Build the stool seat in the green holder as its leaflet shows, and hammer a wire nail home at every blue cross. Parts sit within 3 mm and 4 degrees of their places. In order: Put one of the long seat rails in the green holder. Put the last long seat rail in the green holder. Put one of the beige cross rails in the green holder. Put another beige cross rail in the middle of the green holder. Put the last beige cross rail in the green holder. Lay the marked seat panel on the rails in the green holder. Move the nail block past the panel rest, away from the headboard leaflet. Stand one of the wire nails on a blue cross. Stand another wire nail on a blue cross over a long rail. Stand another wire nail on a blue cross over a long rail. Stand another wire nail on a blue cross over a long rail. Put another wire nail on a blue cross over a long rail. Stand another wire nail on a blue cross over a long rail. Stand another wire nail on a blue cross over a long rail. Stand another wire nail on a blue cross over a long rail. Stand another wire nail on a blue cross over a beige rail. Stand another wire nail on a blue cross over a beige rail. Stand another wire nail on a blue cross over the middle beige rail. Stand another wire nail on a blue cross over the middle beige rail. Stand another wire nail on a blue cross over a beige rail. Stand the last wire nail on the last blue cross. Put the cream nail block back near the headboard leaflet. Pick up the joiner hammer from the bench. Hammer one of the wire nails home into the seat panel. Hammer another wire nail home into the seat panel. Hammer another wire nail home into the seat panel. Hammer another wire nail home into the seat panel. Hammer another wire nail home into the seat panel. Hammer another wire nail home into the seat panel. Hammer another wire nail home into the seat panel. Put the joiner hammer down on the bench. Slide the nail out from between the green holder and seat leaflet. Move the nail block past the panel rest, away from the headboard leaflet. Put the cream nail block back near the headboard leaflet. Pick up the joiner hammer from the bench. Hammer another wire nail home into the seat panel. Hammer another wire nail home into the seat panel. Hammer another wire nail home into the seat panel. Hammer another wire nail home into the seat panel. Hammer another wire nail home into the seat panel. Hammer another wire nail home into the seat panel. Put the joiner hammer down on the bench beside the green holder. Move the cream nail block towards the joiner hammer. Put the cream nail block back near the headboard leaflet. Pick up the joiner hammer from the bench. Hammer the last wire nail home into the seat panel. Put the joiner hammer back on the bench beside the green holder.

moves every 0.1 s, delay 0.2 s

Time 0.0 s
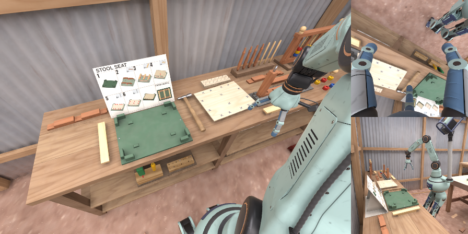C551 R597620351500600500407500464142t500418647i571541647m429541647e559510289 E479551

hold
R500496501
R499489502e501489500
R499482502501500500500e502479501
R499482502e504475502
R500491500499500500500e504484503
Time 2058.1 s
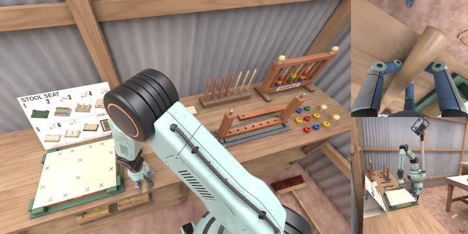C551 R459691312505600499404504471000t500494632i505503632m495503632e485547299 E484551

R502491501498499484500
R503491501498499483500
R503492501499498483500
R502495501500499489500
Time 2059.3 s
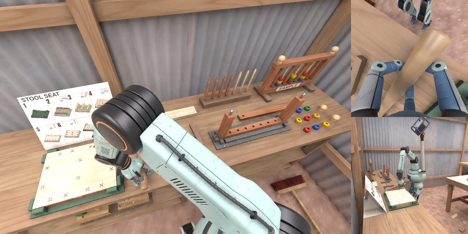C551 R462685313542591497413538468000t500494632i505503632m495503632e479553297 E484551

R502492501501497485500
R502492501501497484500
R502493501501496484500
R502493502502496483500
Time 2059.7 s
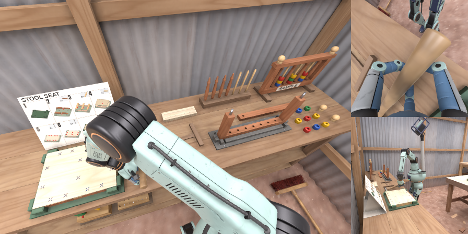C551 R464681313559581500424555465000t500494632i505503632m495503632e475559295 E484551

R501494502502496483500
R501494501502496483500
R501495502503496484500
R501495502503496486500
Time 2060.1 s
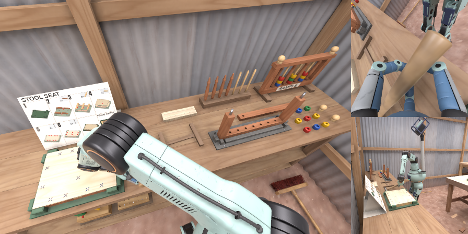C551 R465678314577564506442573463000t500494632i505503632m495503632e469569292 E484551

R501496501502497489500
R501497501501498491500
hold
R500500500500499498500
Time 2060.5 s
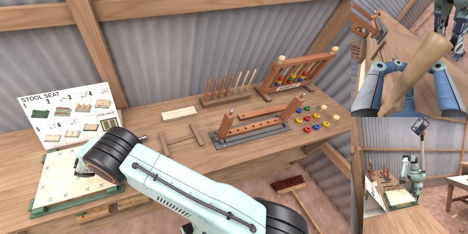C551 R466675315587548512459584463000t500494632i505503632m495503632e465579290 E484551

hold
hold
Rt500516488i477487480m522487480
Rt500519488i478488483m522487483
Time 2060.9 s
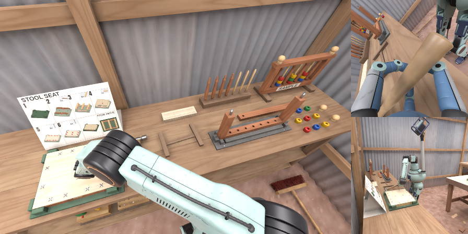C551 R466675315588545513462585463000t500494632i505503632m495503632e465581290 E484551

Rt500529492i481491496m517490497
Rt500533498i496501514m502498514
Rt500537494i509509519m488505520
Rt500531490m490502513
Rt500529483i504498505m496498504
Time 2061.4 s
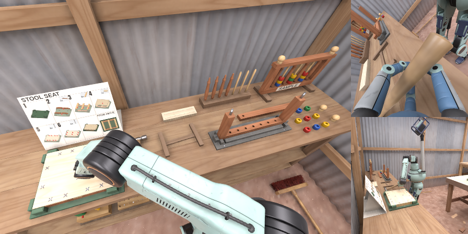C551 R466675315588545513462585463002t500502645i507511647m493510647e465581290 E484551

R500500500i497494500m503494500
Rt500527483i482482494m520484493
Rt500519487i449456453m553461450
Rt500508489i453454396m548460389
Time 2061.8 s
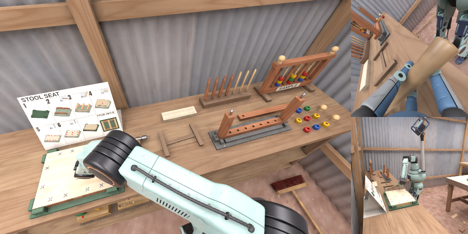C551 R466675315589545513462585463028t500503650i517528655m481523656e465581290 E484551

Rt500498489i490478372m508484370
Rt500502488i499490377m506497372
Rt500512485m510512379
Rt500514488i517499394m506519381
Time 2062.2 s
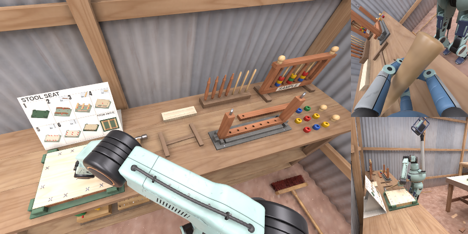C551 R466675315589545513462585463012t500488652i485504632m492488643e465581290 E484551

Rt500513490i517501396m508520384
Rt500509494i519500396m508519386
Rt500508497i519500398m505520387
Rt500506499i522502398m506520388
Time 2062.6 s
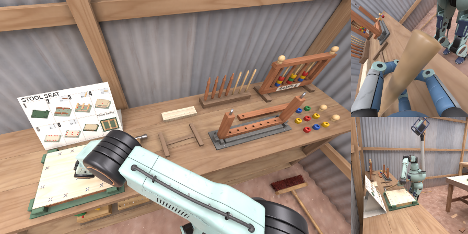C551 R466675315588545513462585463017t500489640i482500626m491481633e465581290 E484551

R500499500t500504500i522500399m506519388
Ri521500400m503520387
Ri523500399m502520387
R500499500i523500400m504519388
Rt500503501i525501399
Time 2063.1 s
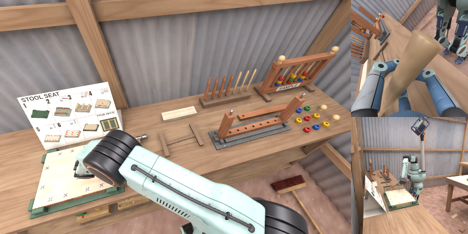C551 R466675315588545513462585463016t500491638i482500626m491482632e465581290 E484551

Ri524499400m501521387
Rt500503501i523500401m503520388
Ri526501400m504519388
Ri524499401m501521387
Rt500503501i523499401m504521388
Ri525501400m503520388
Ri523499401m501521387
Ri525500400m503521388
Ri524499401m504520388
Ri523499401m501521387
Ri526501400m504521388
Ri524499401m504520388
Ri523499401m501522387
Ri526501400m504521388
Rt500503501i524499401
Ri523499401m502522387
Ri525501400m501521387
Ri523499401m504520389
Rt500504501i525500400
Ri524499401m501521387
Ri523499401m504521388
Ri526500400m504520388
Ri524499401m501522387
Ri523499401m504521388
Ri526501400m504520388
Ri524499401m501522387
Ri523499401m504522388
Ri526501400m504520388
Ri524499401m501522387
Ri523499401m504522388
Ri526501400m504520388
Ri524499401m502522387
Ri523499401m504522388
Ri526501400m504520388
Ri524499401m502522387
Ri523499401m501521387
Ri525501400m504520388
Ri523499401
Rm501521387
Ri525501400m504521388
Ri523499401m504520388
Ri525500400m501522387
Ri524499401m504521388
Ri523499401m504520388
Ri526500400m501522387
Ri524499401m504521388
Ri523499401m504520388
Ri526501400m501522387
Ri524499401m504521388
Ri523499401m504520388
Ri526501400m502522387
Ri524499401m504522388
Ri523499401m504520388
Ri526501400m502522387
Ri524499401m501521387
Ri523499401m504520389
Ri526501400
Ri524499401m501521387
Ri523499401m504521388
Ri525501400m504520389
Ri524499401m501522387
Ri523499401m504521388
Ri525501400m504520388
Ri523499401m501522387
Ri525500400m503521388
Ri524499401m504520388
Ri523499401m501522387
Ri526500400m504521388
Ri524499401m504520388
Ri523499401m502522387
Ri526500400m504521388
Ri524499401m504520388
Ri523499401m502522387
Ri526500400m501521387
Ri524499401m504520389
Ri523499401
Ri526500400m501521387
Ri524499401m504521388
Ri523499401m504520389
Ri526501400m501521387
Ri524499401m504521388
Ri523499401m504520388
Ri526501400m501521387
Ri524499401m503521388
Ri523499401m504520388
Ri526501400m501522387
Ri524499401m504521388
Ri523499401m504520388
Ri526501400m502522387
Ri524499401m504521388
Ri523499401m504520389
Ri525501400m502522388
Ri524499401m501521387
Ri523499401m504520389
Ri525501400
Ri523499401m501521388
Rt500498503i521497402m504521388
Rt500506502i511491408m515514392
Rt500518501i498484431m528505414
Rt500530499i497485481m530502458
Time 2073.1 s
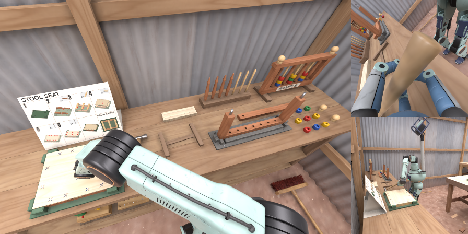C551 R466675315588545513462585463015t500493638i481501625m491482631e465581290 E484551

Rt500533495i515500520m506513506
Rt500530490i533512530m484525522
Rt500528483i530510526m484518520
Rt500523485i526511516m484515514
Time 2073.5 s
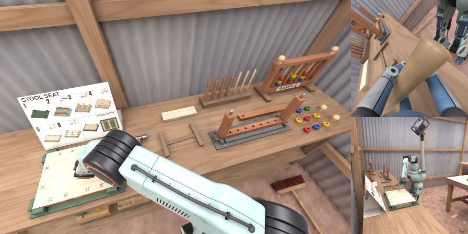C551 R466675315588545513462585463006t500503648i485504630m490489634e465581290 E484551

Rt500516489i517497507m498503501
Rt500505496i504491494m508497491
Rt500493502i504484476m510496473
Rt500485505i507487461m504500463
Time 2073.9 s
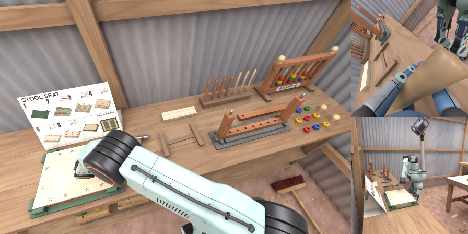C551 R466675315589544512462585464032t500514644i510527655m474512654e465581290 E484551

Rt500486504i510493463m499503467
Ri506499478m497503481
Rt500496500i504499488m498502492
Ri503500494m498502497
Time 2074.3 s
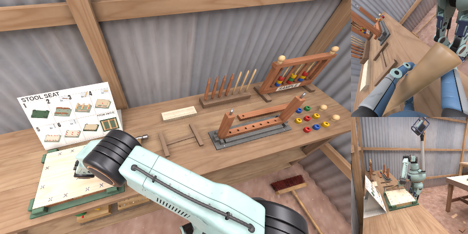C551 R466675315589545512462585463008t500503647i513510620m485508619e465581290 E484551

Rt500499500i501500497m499501499
Rt500503499i499500505m501499503
Rt500513496i495499522m504497521
Rt500523491i493499538m505496537
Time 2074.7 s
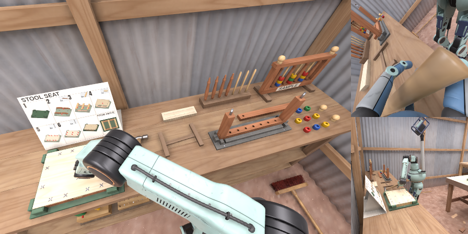C551 R466675315588545512462585463013t500499647i518510609m482511611e465581290 E484551

Rt500527487i496501537m501499537
Rt500522487i498502524m501499522
Rt500521487i495495508
Rt500522486i491491501m504493501
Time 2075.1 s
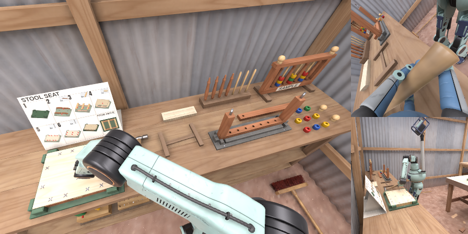C551 R466675315589545513462585464021t500509646i518518647m482511648e465581290 E484551

Rt500519488i479481495m519485494
Rt500514489i447454456m555463453
Rt500503491i451451398m551463392
Rt500495490i491476373m512487370
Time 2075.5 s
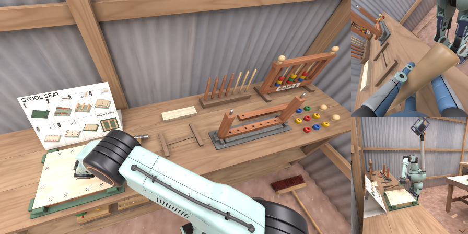C551 R466675315589544513462585464029t500507648i515529655m480518656e465581290 E484551

Rt500498490i509492382m508505372
Rt500496494i517503389m509519382
Rt500499494i517503393m495527382
Rt500499497i519505393m489530382
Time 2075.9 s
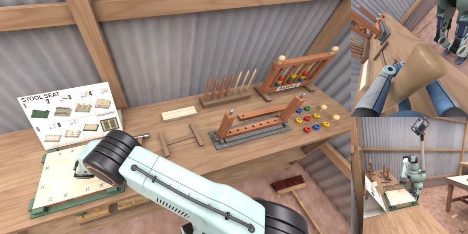C551 R466675315589545513462585463011t500502640i483497630m493479637e465581290 E484551

Rt500495499i520501397m488529381
Rt500495500i522503397m486529381
Ri521501398m484528381
Rt500495500i520502399m486527380
Ri523503398m485526379
Rt500495499i521501399m482526380
Ri525504399m481525380
Rt500494499i523502400m482525379
Ri525503399m482523379
Ri524502400m479524380
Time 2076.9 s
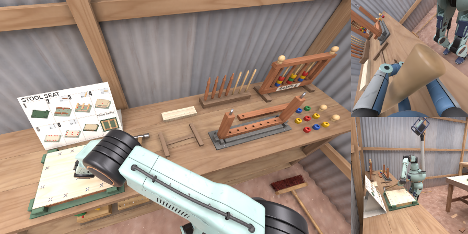C551 R466675315588545513462585463013t500502634i481499627m493479637e465581290 E484551

R500501500500501503500t500495499i522502400m479523380
R499502500500502506500t500494499i525504399m481522380
R499503499499503510500i522501400m480521380
R499504499498503513500t500493499i525503399m478522381
R499506499498504515500t500492499i524502400
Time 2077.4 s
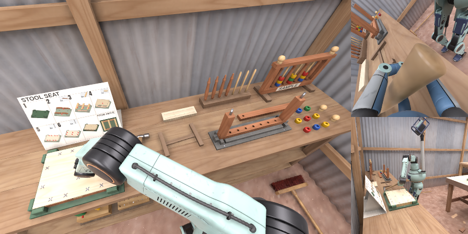C551 R466676315586550511457582464013t500502633i481499626m493478636e465579290 E484551

R499506498498505517500t500491502i524499403m479522380
R498506498498504517500t500493504i528499404m479521381
R498506498498504517500t500492507m477522383
R498506499498504517500t500493506i527497405
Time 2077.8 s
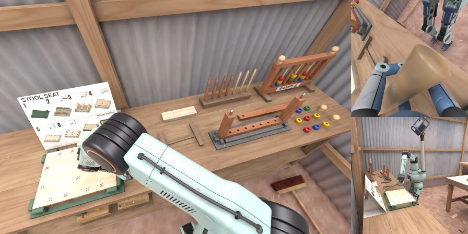C551 R465679314573569504437569464016t500502625i477503621m495478634e469569292 E484551

R498505499498504518500t500492507i527498405m478521382
R498505498499503518500t500491506i526498406m479520382
R498505498499503517500t500493506i526498406m489521381
R497505498499503517500t500491506i529499405m496520382
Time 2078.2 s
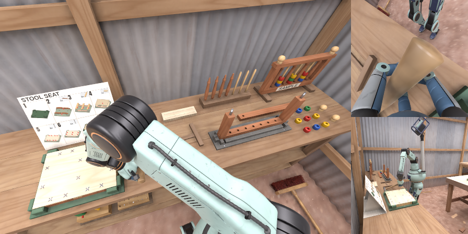C551 R463682313553585499420549466016t500503624i477504621m495478635e475558295 E484551

R497504499500503517500t500493506i529500405m501520383
R497502499502502518500t500491507m500519383
R497502499502501518500t500493506i528500405m496522382
R497501499502501516500t500491507i527498405m498520383
